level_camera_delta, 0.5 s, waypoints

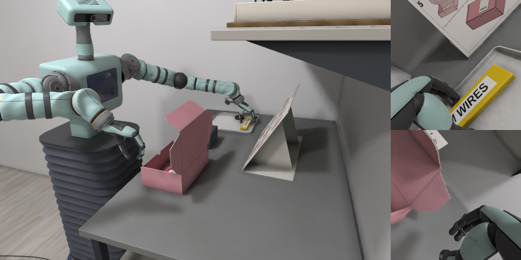R -193 377 723, 17 99 -4, 95 -17 -25, 26, tips 13 20 104, 18 59 106, 4 58 106. L 266 561 1432, 0 100 0, -93 0 36, 49, tips 13 -8 105, 17 -70 106, 4 -70 105. Base. Camera 578, -1 39 92, 100 3 0

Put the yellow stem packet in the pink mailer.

R500500500500500500501t500499501 L500500500500500500486t500493500i500508500m500508500 B500500500
